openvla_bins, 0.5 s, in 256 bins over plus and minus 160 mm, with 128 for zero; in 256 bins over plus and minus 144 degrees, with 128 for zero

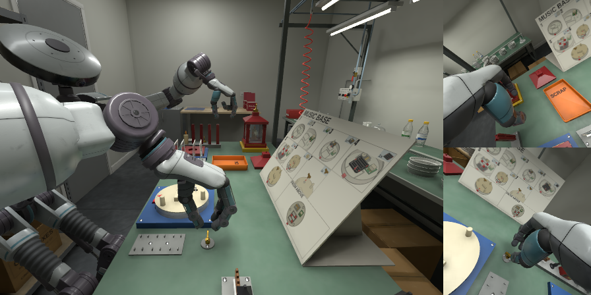R -31 155 431, 6 95 31, 100 -8 3, 15, tips 22 40 154, 34 75 154, 9 76 154. L 14 -155 949, 0 95 31, -100 1 -2, 31, tips 21 -22 153, 22 -93 155, 9 -54 93. Camera 346, 1 -95 -31

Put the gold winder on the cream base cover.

128 138 131 128 128 128 32 128 128 128 128 128 128 128 128 128 128 128 128 128 128 128 65 128 128 128 128 128 128 128 128 128
